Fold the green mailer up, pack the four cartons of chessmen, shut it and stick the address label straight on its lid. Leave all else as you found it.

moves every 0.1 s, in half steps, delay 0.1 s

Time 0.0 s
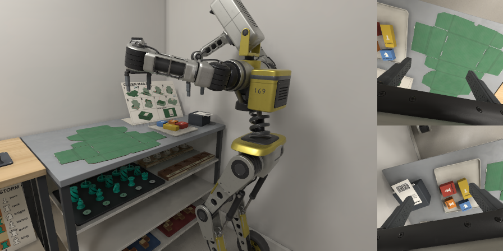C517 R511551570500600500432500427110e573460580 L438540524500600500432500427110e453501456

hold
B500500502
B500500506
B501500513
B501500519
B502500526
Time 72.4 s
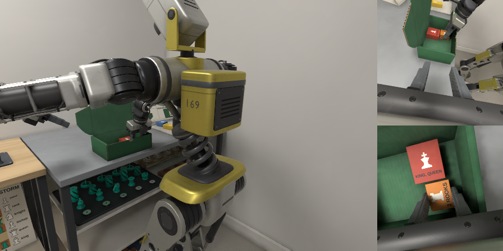C517 R438602496478595521569500573042e500521529 L385563446556557560573500431040e392528351

Re500498500
hold
hold
R500500500500500500514
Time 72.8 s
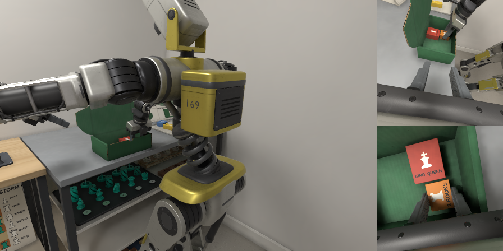C517 R438602496478595521569500573042e499521529 L385563446556557560573500431040e392528351

R500500500500500500512
hold
hold
R500494500
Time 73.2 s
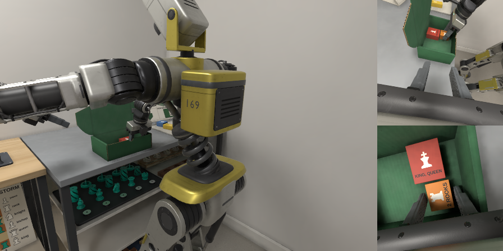C517 R438602496478595521569500573054e499521529 L385563446556557560573500431040e392528351

R500456500
R501416502
R502398506e522438511
R509404516e528440510
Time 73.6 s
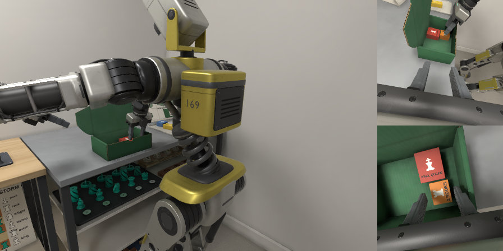C517 R438590496477595521569500573054e501516530 L385563446556557560573500431040e392528351

R531440554500496500500e563462522
R551478594501492502500e602482532
R563500612501492502500e623500532
R564500614503492501500e626506522
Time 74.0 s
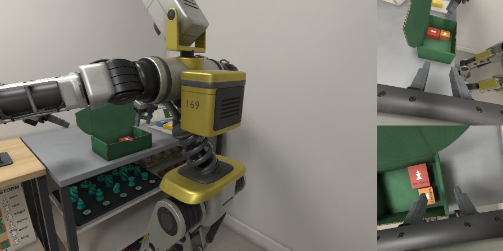C517 R446580510476595521566500575054e515507535 L385563446556557560573500431040e392529351

R563502612503492501500e614508509
R563504612503492503500e610510500
R562506615503492503500e597510493
R561510613503492501500
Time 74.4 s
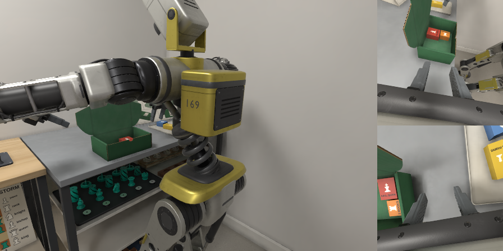C517 R458580531473594521562500579054e540509537 L385563446556557560573500431040e392528351

R560512614503490501500
R560516614503490501500
R560516614503492503500
R554516605502492504500
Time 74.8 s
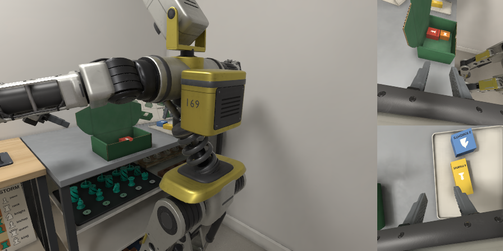C517 R473583559470593520556500583054e556512534 L385563446556557560573500431040e392528351

R534508566
R512502523502498499500
hold
hold
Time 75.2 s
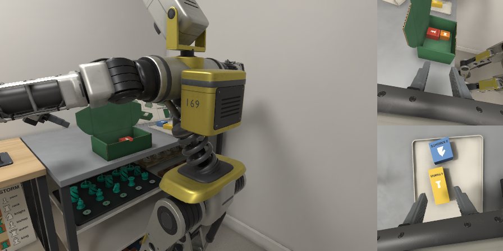C517 R479585571468593520553500585054e560514533 L385563446556557560573500431040e392528351

hold
hold
R491530504500500500513
R481560508e466508512 Le500502500
R483566507
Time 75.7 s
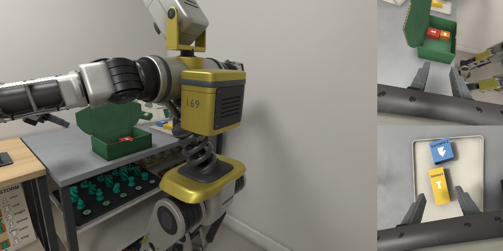C517 R478587571468593520553500585067e559514533 L385563446556557560573500431040e392528351

R490550506
R494544502
R496540502
R498524501
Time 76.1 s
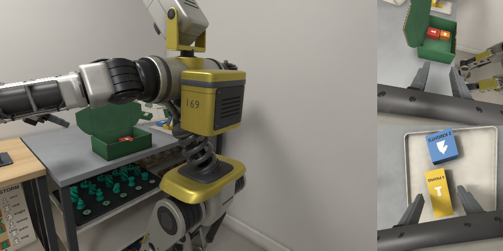C517 R475598572469593520553500585067e553517535 L385563446556557560573500431040e392528351

hold
hold
hold
hold
R500500500500500500460
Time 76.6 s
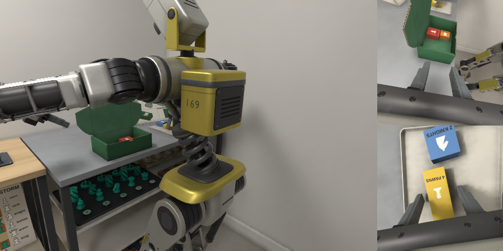C517 R475602572469593520553500585067e551518536 L385563446556557560573500431040e392528351

R500500500500500500460
R500500500500500500460
R500500500500500500461
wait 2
R500480500
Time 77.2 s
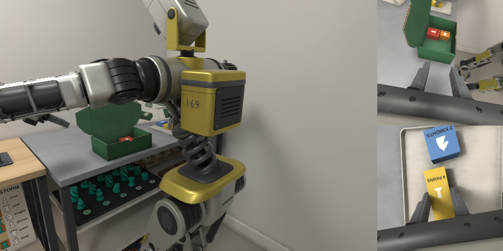C517 R475602572469593520553500585038e551518536 L385563446556557560573500431040e392528351

R500442500
R495414489500496500500
R487412469500488500500
R474432437500476500500
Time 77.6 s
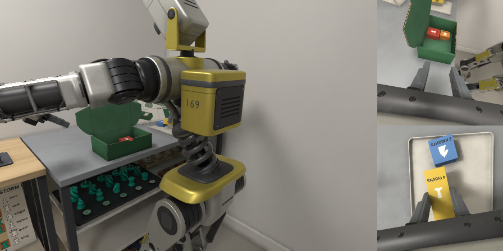C517 R475591571468593520553500585038e555515535 L385563446556557560573500431040e392528351

R462462403500462500500e497482499
R452482383499454498500
R445488378497452499500
R440492380498452501500
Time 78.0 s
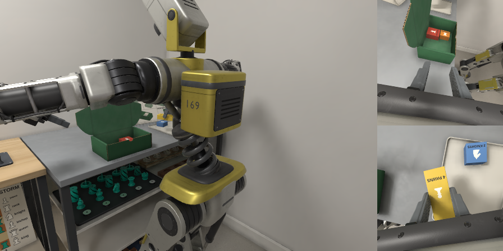C517 R467581553465593512530499595038e555512534 L385563446556557560573500431040e392529351

R436496381498450501500
R433498383500450500500e425488511
R430496386500450500500
R428496389498450501500
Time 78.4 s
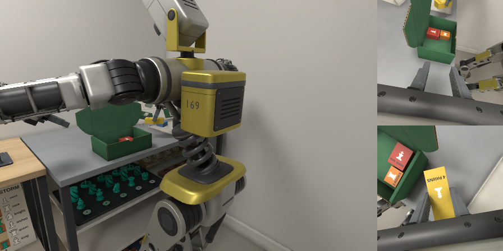C517 R454580527463593498493500600038e543510537 L385563446556557560573500431040e392529351

R427500391498450501500
R427500391498450501500
R427500390500450500500e393502481
R427500390501450502500e391504471
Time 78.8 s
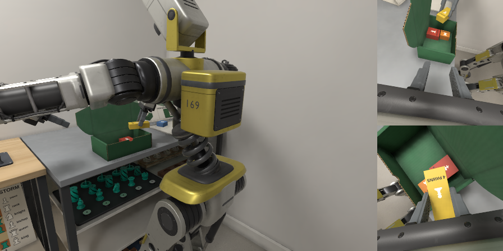C517 R438580503467593484457500590038e522510536 L385563446556557560573500431040e392529351

R427498391501450502500e391508460
R444500417498460501500e416512463
R473498459
hold
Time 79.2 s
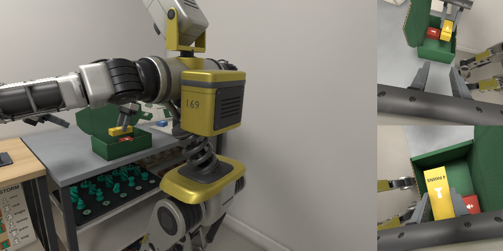C517 R424580481475593473428500570038e500512529 L385563446556557560573500431040e392529351

hold
R501500502500500500500
hold
hold
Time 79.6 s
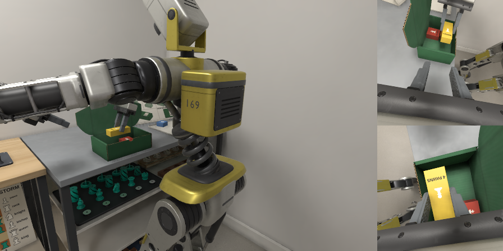C517 R423580480474593473427500569038e499512529 L385563446556557560573500431040e392529351

R501538502
R501574502
R500590500
R500584500
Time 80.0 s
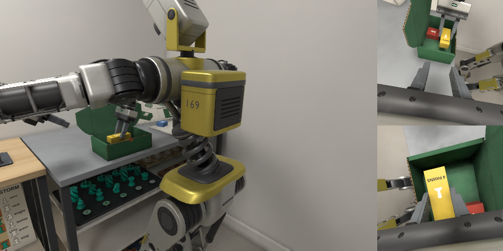C517 R423587481475593472427501569038e498516528 L385563446556557560573500431040e392529351

R500564500
R500542500
R500520500
hold
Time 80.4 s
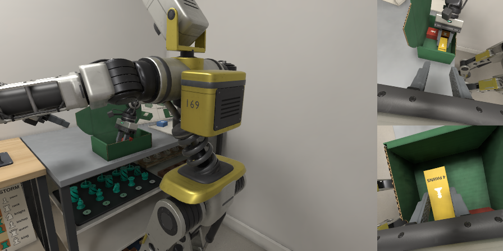C517 R423602481475593473427500569038e496524527 L385563446556557560573500431040e392528351

R500502500
hold
R500502500500500500515
R500502500500500500512
hold
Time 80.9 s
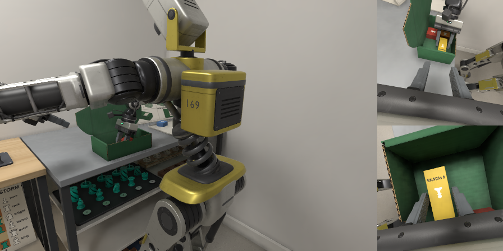C517 R423602481475593473427500569052e496524527 L385563446556557560573500431040e392529351

hold
R500490500
R500450500
R502406504500502500500
R509394516500506500500e527436517 Le500500500
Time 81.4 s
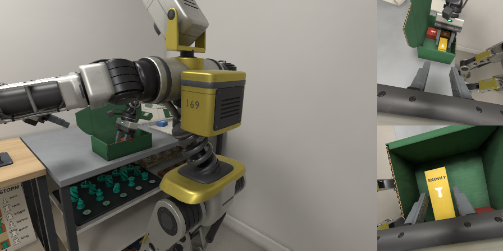C517 R423598481475593473427500569050e497522527 L385563446556557560573500431040e392529351

R524408538500516500500
R549446573500532500500
R572482607499546503500
R582500622499552503500
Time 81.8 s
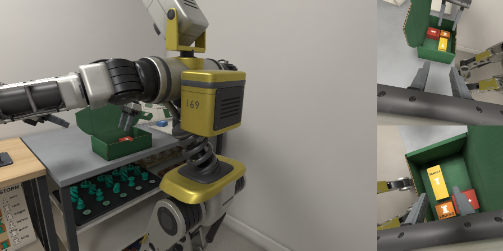C517 R426580486472593475434500575050e507511533 L385563446556557560573500431040e392529351

R583502624499552503500e625494520
R579502625500552500500
R576502627500552500500
R569504632501552502500
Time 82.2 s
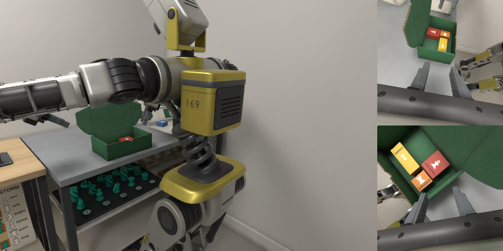C517 R446580516462592489471499596050e535510537 L385563446556557560573500431040e392528351

R561506637501550502500
R549510642500548500500e548502491
R536510645500546500500
R522512649501544502500
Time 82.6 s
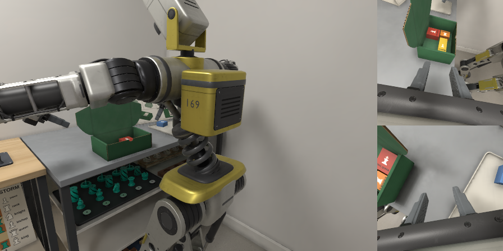C517 R459581545460591504509500600050e551512536 L385563446556557560573500431040e392528351

R513514648501542502500
R507516649501540502500
R503514639501536502500
R501510586503522501500
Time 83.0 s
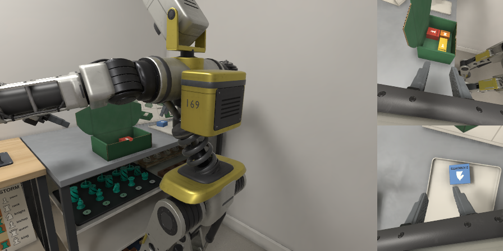C517 R463584577462591516539500592050e546514537 L385563446556557560573500431040e392528351

R500504530502508499500
hold
hold
hold
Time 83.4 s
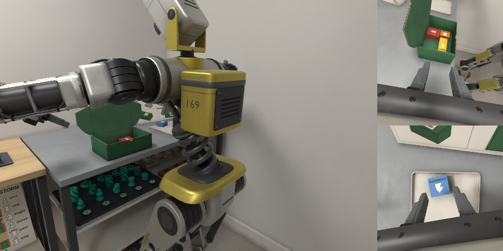C517 R464585588463591520548500587050e541516537 L385563446556557560573500431040e392528351

hold
R497500499
hold
R497500499
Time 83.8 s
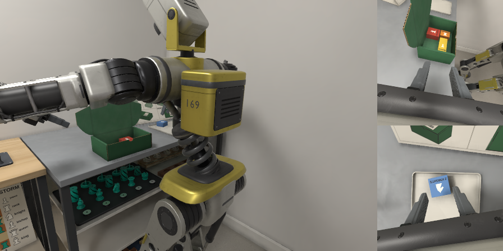C517 R463585588463591520548500588050e541516537 L385563446556557560573500431040e392528351

hold
hold
hold
R489530505500500500529
R480558508
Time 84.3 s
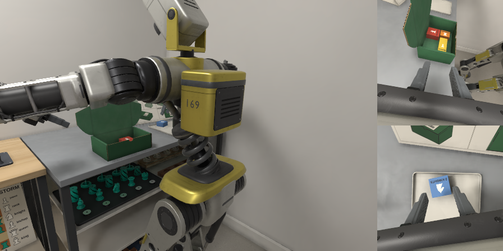C517 R463585588463591520548500588050e541516537 L385563446556557560573500431040e392528351

R481564508
R487550505
R494544502
R496538502
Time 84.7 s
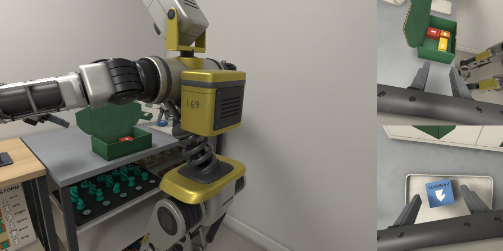C517 R459597589464591520548500588079e534522537 L385563446556557560573500431040e392528351

R499524503
R498508501
hold
hold
hold
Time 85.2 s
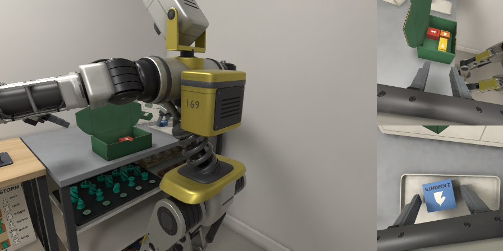C517 R459602590463591520548500588079e531525537 L385563446556557560573500431040e392528351

hold
hold
R503500501
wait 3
R500500500500500500460
R500500500500500500460
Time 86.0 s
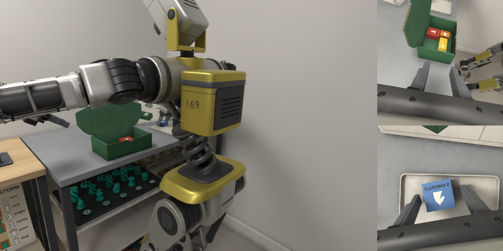C517 R459602590463591520548500588079e532525537 L385563446556557560573500431040e392528351

R500500500500500500460
R500500500500500500460
R500500500500500500490
R500500500500500500490
R500478500500500500490
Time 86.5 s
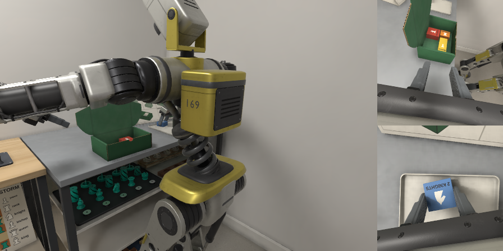C517 R459602590463591520548500588050e532525537 L385563446556557560573500431040e392528351

R500438500e513464505
R501412487e529444503
R503412460500502500500e543448500
R503434429500504500500e550454497
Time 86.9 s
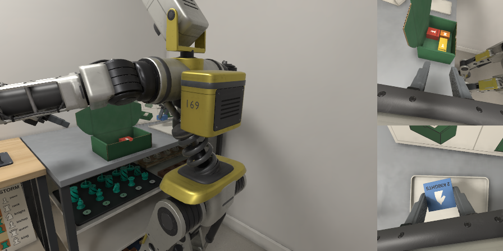C517 R459591589463591521548500588049e535518538 L385563446556557560573500431040e392529351

R505466396500504500500e552466494
R507486374497506499500e551480492
R504490367497506499500e536488494
R492490369500506500500e512488497
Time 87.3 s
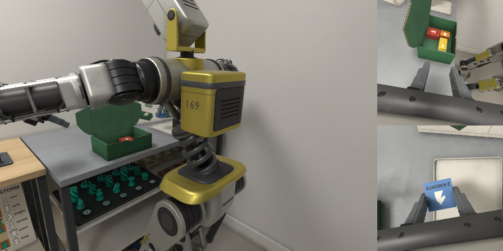C517 R460581565464591522552500585049e546511537 L385563446556557560573500431040e392529351

R479496370500508500500
R462496375498508501500
R447498381497508499500
R430498388499508498500e391490504
